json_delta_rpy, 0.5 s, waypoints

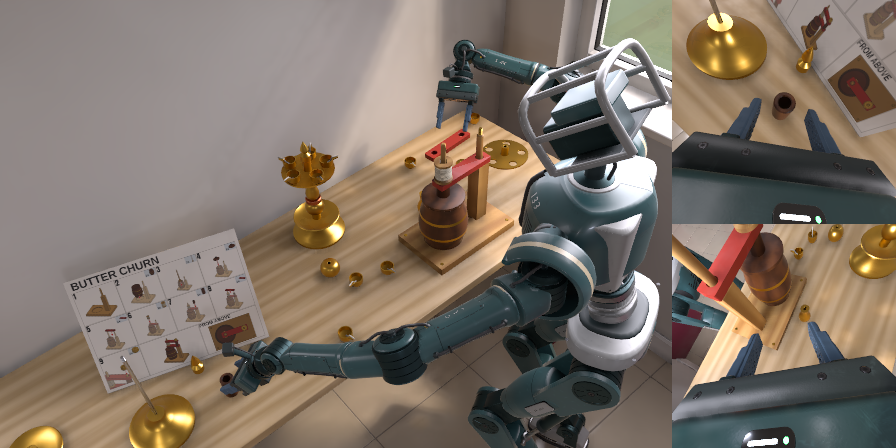R 477 -338 1016, -12 69 -71, 99 17 0, 65. L 641 548 858, 69 12 -71, 17 -99 -1, 62. Base. Camera -118 1071 2141, 43 -58 -70, -86 -50 -11

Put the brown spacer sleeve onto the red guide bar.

{"right": {"position": {"x": -0.2, "y": 0.2, "z": -1.2}, "rotation": {"roll": -0.1, "pitch": 0.0, "yaw": -0.1}}, "left": {"position": {"x": 24.7, "y": 5.3, "z": -42.0}, "rotation": {"roll": 0.1, "pitch": 0.0, "yaw": 0.0}}, "base": {"forward": -0.3, "left": 0.3, "turn_left": 0.0}}
